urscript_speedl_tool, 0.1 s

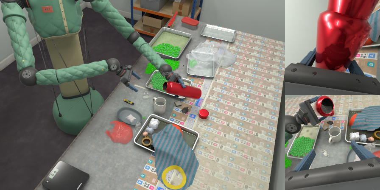R -20 1152 1200, 74 67 -10, -13 0 -99, 110. L 264 1192 1175, 40 9 -91, -44 89 -11, 81. Camera 1376, 1 72 69, 100 -1 0

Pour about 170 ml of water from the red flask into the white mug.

speedl(in_tool([0.000, 0.000, 0.000, 0.00, 0.00, 0.00]), a=5) # right
rq_move(0) # right
speedl(in_tool([0.000, 0.000, 0.000, 0.00, 0.00, 0.00]), a=5) # left
rq_move(91) # left
